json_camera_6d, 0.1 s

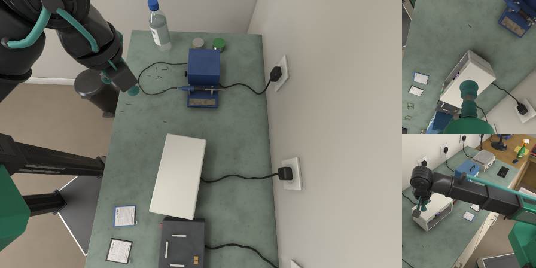R -139 -89 341, 7 31 95, 76 -63 15, 40. Camera 600, 0 -28 -96
{"arm": {"position": [-0.139, -0.089, 0.341], "rotation": [-0.646, -0.709, 0.282, 0.760, -0.633, 0.148], "gripper": 0.040}}

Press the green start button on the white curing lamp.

{"arm": {"position": [-0.142, -0.061, 0.360], "rotation": [-0.579, -0.700, 0.418, 0.789, -0.611, 0.070], "gripper": 0.040}}
